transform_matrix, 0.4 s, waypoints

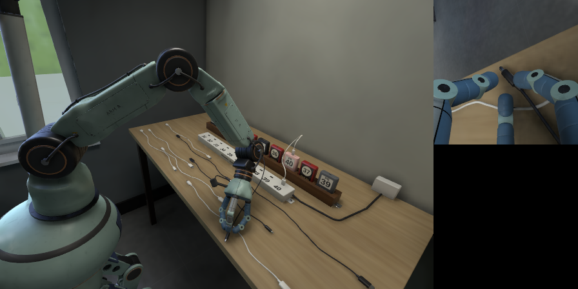R 335 -298 29, -59 -38 -71, 59 38 -71, 20, tips 0 -18 146, 16 9 147, -16 9 147. Base. Camera 29 -621 556, 53 70 -48, 81 -59 3
matrix: -0.543 0.594 -0.594 0.335 0.840 0.385 -0.382 -0.298 0.001 -0.706 -0.708 0.029; gripper: 0.020; thumb: 0.000 -0.018 0.146; index: 0.016 0.009 0.147; middle: -0.016 0.009 0.147
base: 0.000 0.000 0.000

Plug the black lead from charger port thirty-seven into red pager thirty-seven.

matrix: -0.542 0.594 -0.594 0.334 0.840 0.384 -0.382 -0.300 0.001 -0.707 -0.708 0.019; gripper: 0.021; thumb: 0.000 -0.018 0.147; index: 0.015 0.009 0.147; middle: -0.015 0.009 0.147
